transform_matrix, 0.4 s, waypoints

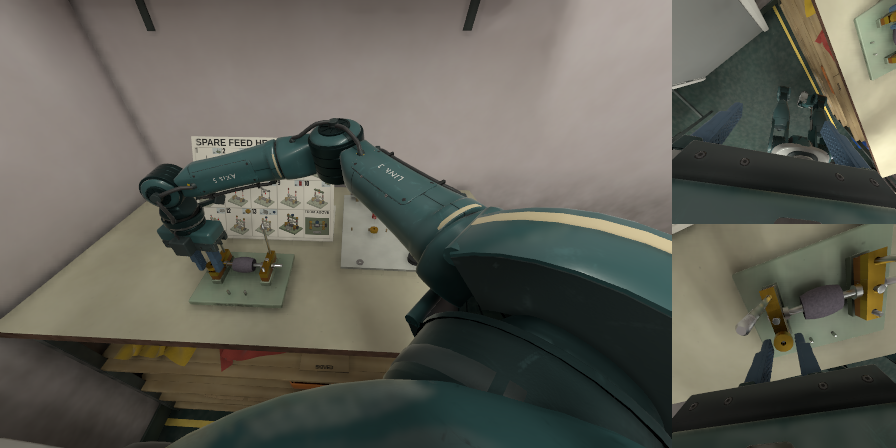R 538 -67 921, -1 1 -100, -76 -66 0, 31. L 305 177 1165, 0 0 -100, 0 -100 0, 110. Base. Head -42 40. Camera 92 -57 1328, 57 -51 -64, -67 -74 0
right matrix: 0.655 -0.755 -0.007 0.538 -0.755 -0.655 0.010 -0.067 -0.012 -0.001 -1.000 0.921; gripper: 0.031
left matrix: 1.000 0.002 0.001 0.305 0.002 -1.000 -0.002 0.177 0.001 0.002 -1.000 1.165; gripper: 0.110
base: 0.000 0.000 0.000
head: -0.735 0.697

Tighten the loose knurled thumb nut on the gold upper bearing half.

right matrix: 0.999 0.037 -0.008 0.537 0.037 -0.999 0.007 -0.070 -0.008 -0.007 -1.000 0.921
left matrix: 1.000 0.003 0.001 0.305 0.003 -1.000 -0.001 0.177 0.001 0.001 -1.000 1.165
head: -0.732 0.698
